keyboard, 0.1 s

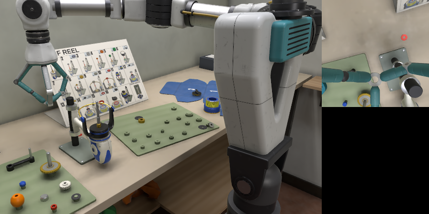R -334 346 788, -1 100 0, 100 1 -3, 17, tips 0 -14 166, 13 8 167, -14 7 167. Camera 486, 0 39 92, 100 -1 0

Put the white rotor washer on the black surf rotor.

> d20 r6 s10 q1 x15
